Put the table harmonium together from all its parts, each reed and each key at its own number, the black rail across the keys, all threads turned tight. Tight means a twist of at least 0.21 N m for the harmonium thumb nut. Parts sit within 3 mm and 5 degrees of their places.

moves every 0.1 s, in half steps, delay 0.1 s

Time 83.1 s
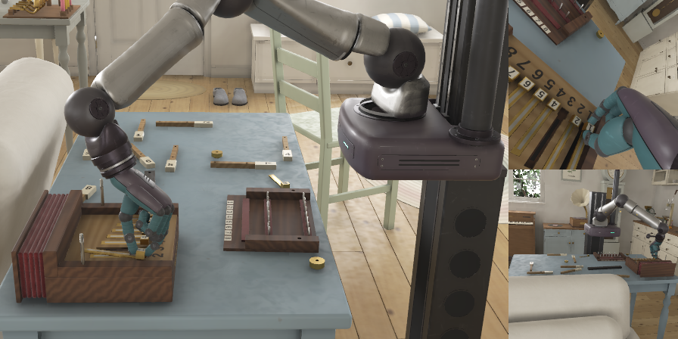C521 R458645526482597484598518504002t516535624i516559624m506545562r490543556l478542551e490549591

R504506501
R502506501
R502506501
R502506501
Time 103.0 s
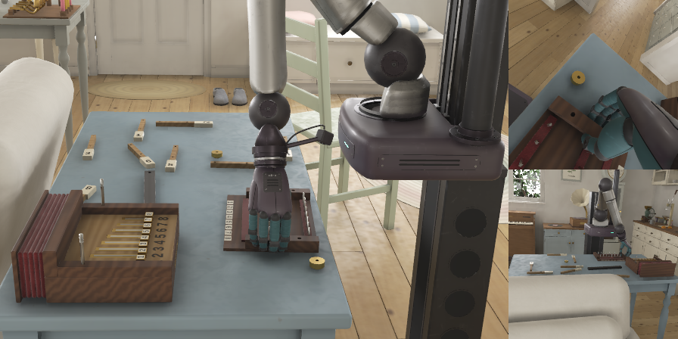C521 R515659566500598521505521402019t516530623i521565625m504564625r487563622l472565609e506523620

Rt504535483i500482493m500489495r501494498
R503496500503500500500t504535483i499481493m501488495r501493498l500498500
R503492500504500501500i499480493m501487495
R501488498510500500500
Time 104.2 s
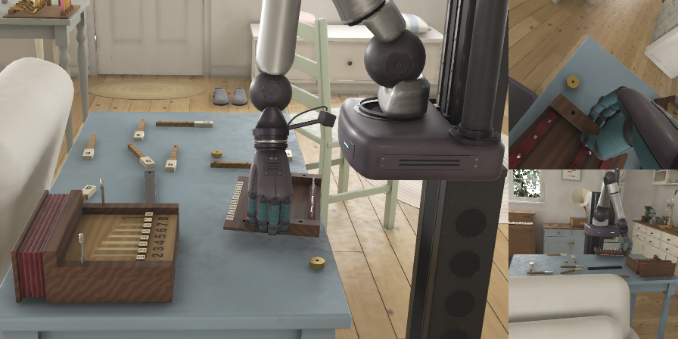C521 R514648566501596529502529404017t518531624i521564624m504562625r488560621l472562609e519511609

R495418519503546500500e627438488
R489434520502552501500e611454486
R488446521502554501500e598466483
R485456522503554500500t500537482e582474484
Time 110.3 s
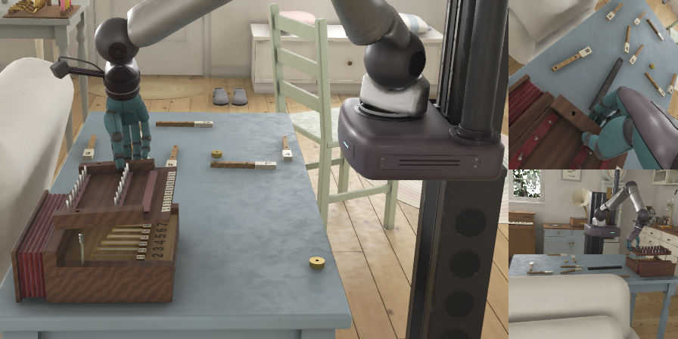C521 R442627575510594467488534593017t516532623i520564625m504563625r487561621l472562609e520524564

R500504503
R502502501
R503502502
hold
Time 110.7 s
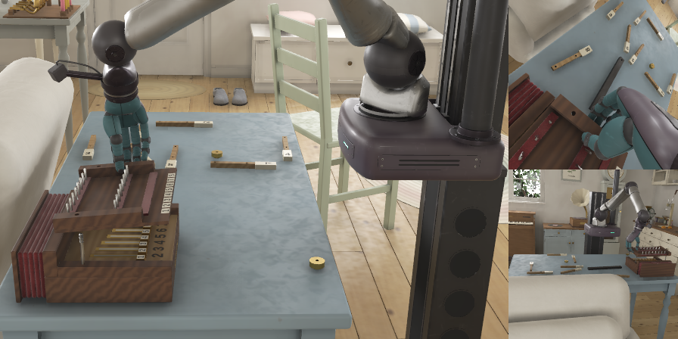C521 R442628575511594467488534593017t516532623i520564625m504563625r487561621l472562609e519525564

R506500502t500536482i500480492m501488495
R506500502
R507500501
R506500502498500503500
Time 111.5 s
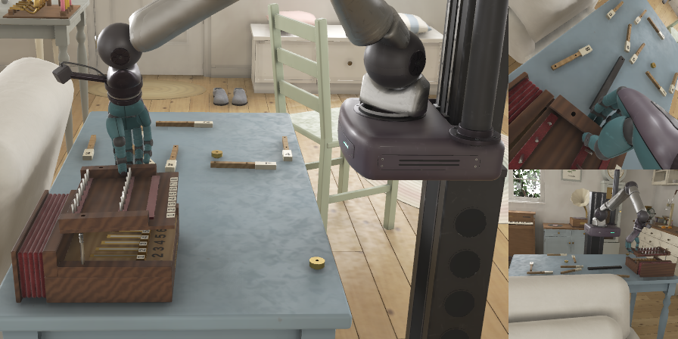C521 R443629575509594467487534593017t515531623i521564624m505564625r487561621l472562609e520524564

hold
hold
R500498503497500500500
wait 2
R502498501498504496500
R500496500499506492500
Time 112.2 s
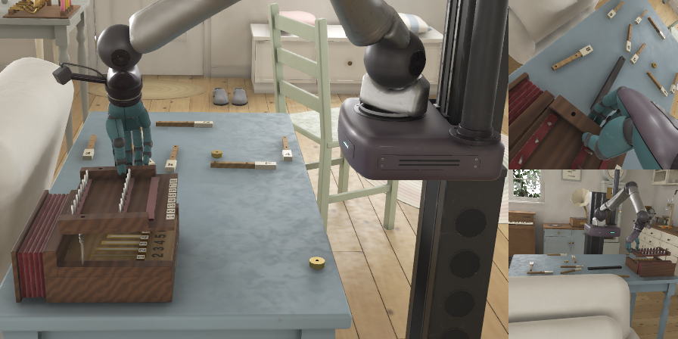C521 R443629575508594467487534593017t515531623i521564624m505564625r487561621l472562609e520524564

hold
hold
R502498501498502496500
R502498501498500496500
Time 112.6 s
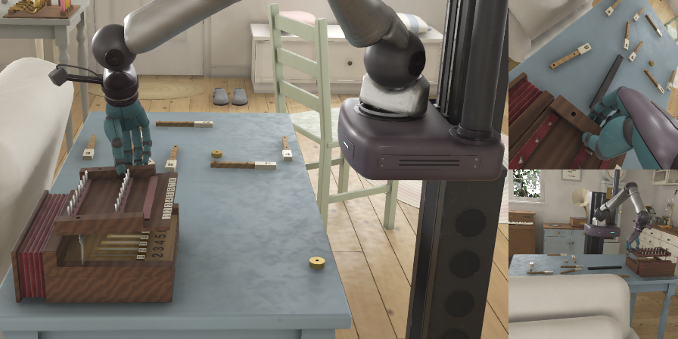C521 R442629575511594468491533594017t515531623i521564624m505564625r487561621l472562609e519526564

hold
R500498503500498497500
hold
R502498504498496499500
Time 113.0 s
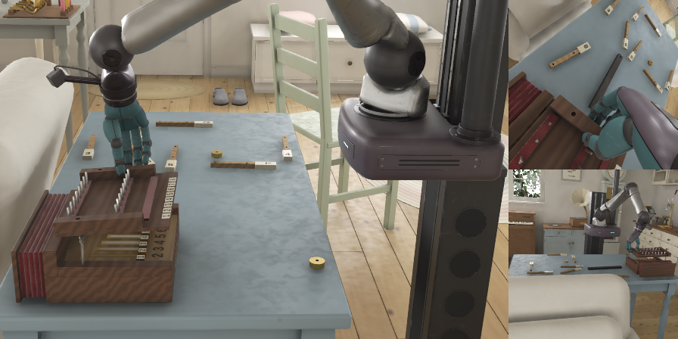C521 R442629575512594468492533594017t515531623i521564624m505564625r487561621l472562609e518526564

hold
R502498504497494500500
R503500502498496503500
hold
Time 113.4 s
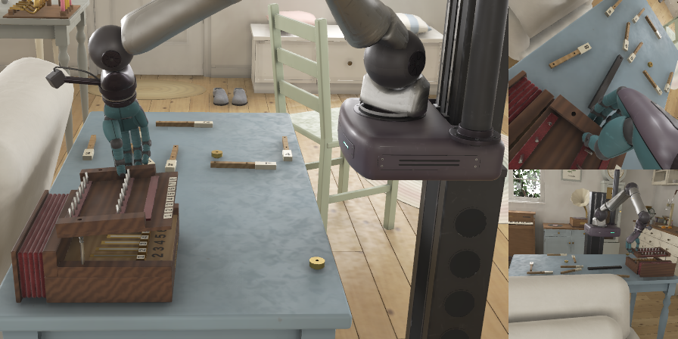C521 R442630575513594468490533594017t515531624i521564624m505564625r487561621l472562609e518526564

R504502501498502506500
R504502501498504506500
R504502501499504504500
R503502500500504503500
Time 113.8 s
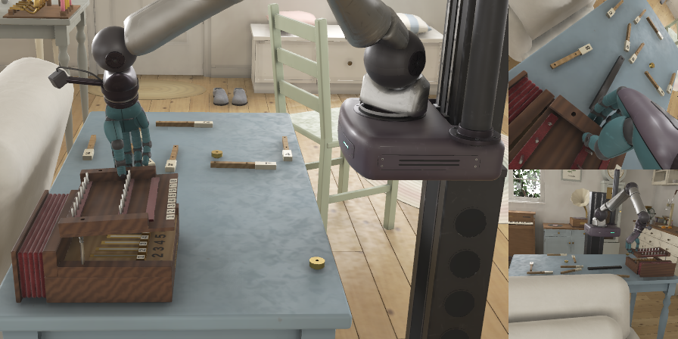C521 R443630575511594468489533594017t515531623i521564624m505564625r487562621l472562609e519526564

R502500501
hold
hold
Rt503536482i500481493
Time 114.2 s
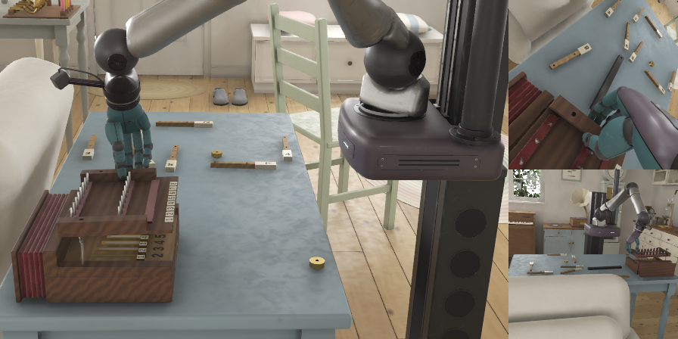C521 R443631575509595469490532594017t515532623i521564624m505564625r487562622l472562609e519526563

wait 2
R503494502
R503490502497500500500
R503490502496502499500
hold
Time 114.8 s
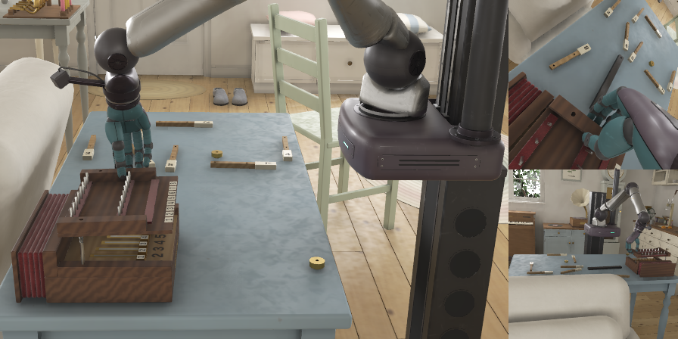C521 R443630575509595469490532594017t515531624i522564625m505564625r487562622l472562609e519526563

R500494503496502499500
hold
hold
hold
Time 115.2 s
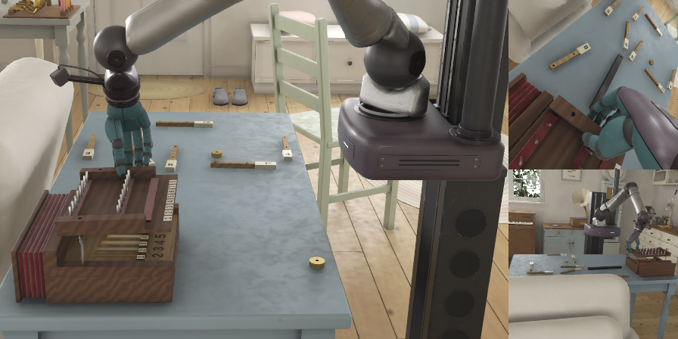C521 R443630575509594468491533594017t515531624i522564625m505564625r487562621l472562609e519526563

R503496502498502496500
R502494504498502493500
R500494503499502492500
R500494503501502493500
R502496501
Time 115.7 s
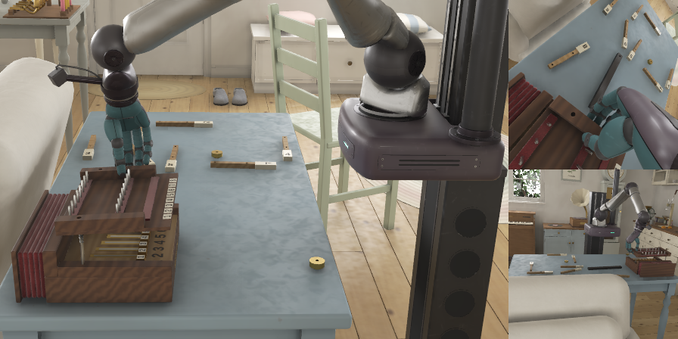C521 R443630575511594468492533594017t515531624i522564625m505564625r487562621l472562609e518526564

R502496501500500497500
R502498501498498499500
R502498504498496499500
R502500504497494500500
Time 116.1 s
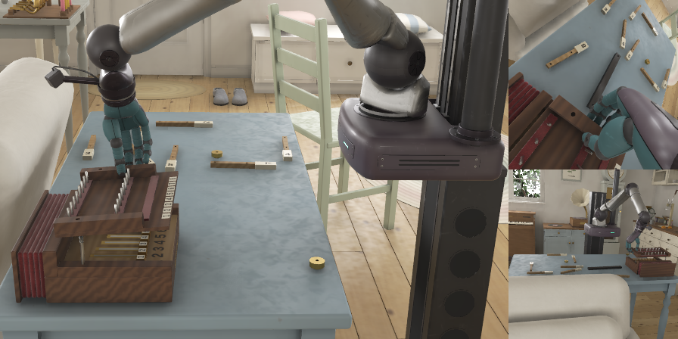C521 R443629575513594469494532594017t515531624i522564625m505564625r487562621l472562609e517527564

hold
R503500502498496503500
R503500502
R504502501498500506500
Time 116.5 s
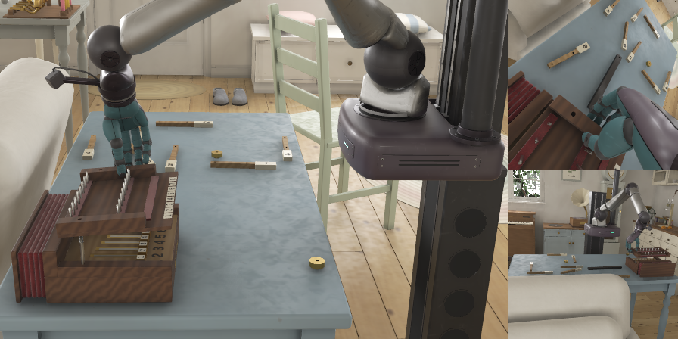C521 R443630576514594469491533594017t515531624i522564625m505564625r487562621l472562609e518527564

R504502501498504506500
R503502500
Rt504536482r501495498
R502500501499502502500
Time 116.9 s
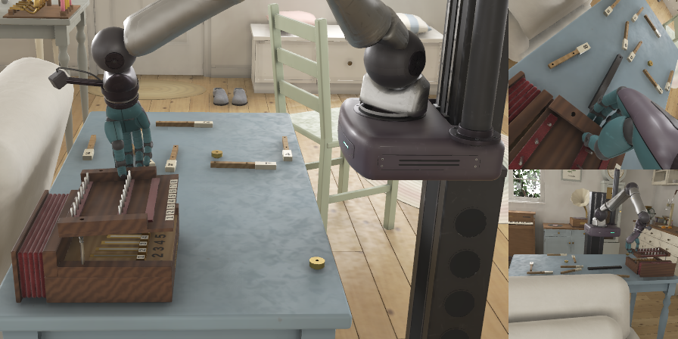C521 R443630575512594469491532594017t515531624i522564625m505564625r487562621l472562609e519526563

R502498501500502500500
R503498502
hold
hold
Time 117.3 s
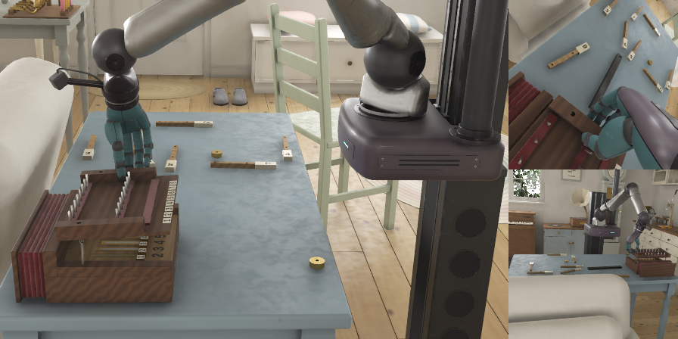C521 R443631575511595469492532594017t516531624i522564625m505564625r488561621l472562609e519527563

hold
R502498501502500501500
R500498500503502502500
R500500500
R500502500
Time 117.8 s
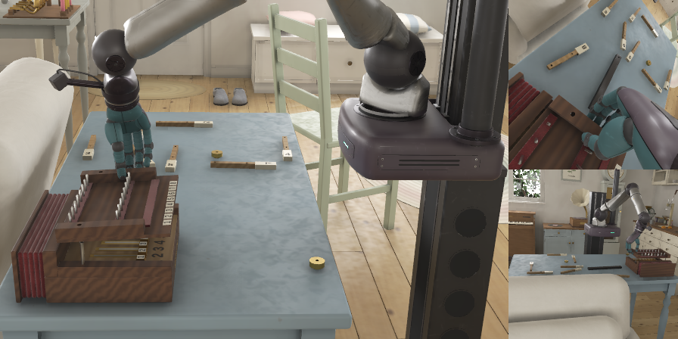C521 R443631575510595471492530595017t516531624i522564625m505564625r488561621l472562609e519527562

R500504503500500500500
R502504501
R502504501i498481493m500487494r500496499
hold
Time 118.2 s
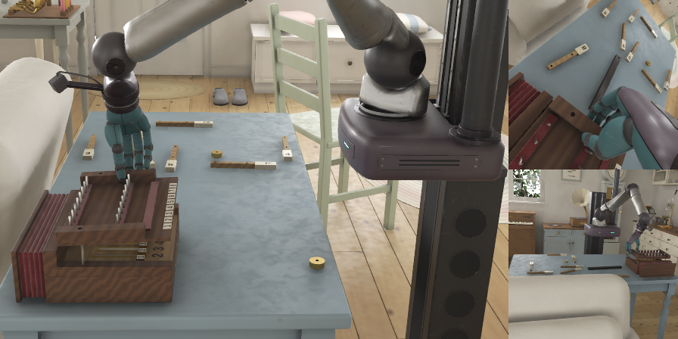C521 R443632575510595472492529595017t516531624i522564625m505564625r488561621l472562609e519528561

hold
R502502501
R503504502498500503500
R505508504496500505500
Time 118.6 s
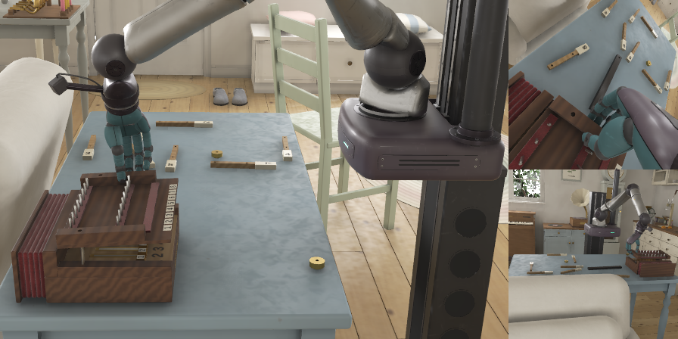C521 R443632575510595472492529595017t516531624i521564624m505564625r487562621l472562609e519528561

R505510504
R505512504
R503512502496500502500
R503514502
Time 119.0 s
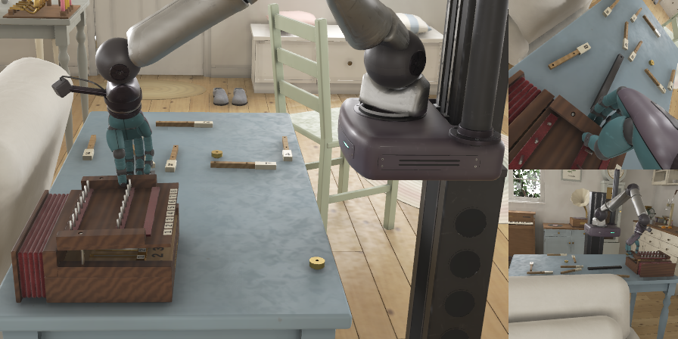C521 R443634575508595471491529595017t516531624i521564624m505564625r487562621l472562609e519528561

R503514502
R503514502
R503514502
R502514501
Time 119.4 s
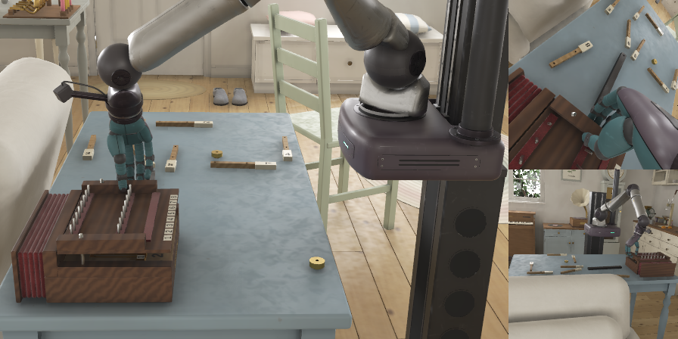C521 R443637575508595471491530595017t516531624i520564624m505564625r487562621l472562609e518529561

R502514501
R502514501499500502500
R503514502
R503512502499500504500
